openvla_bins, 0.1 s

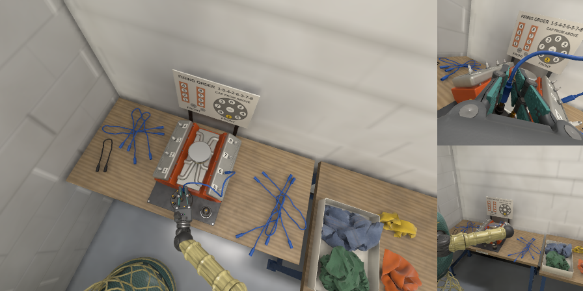R -174 223 1062, -7 -90 42, 100 -5 8, 15. Base. Camera 1303, 6 -40 -91

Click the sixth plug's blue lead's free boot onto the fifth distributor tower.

128 129 130 128 128 128 1 128 128 128
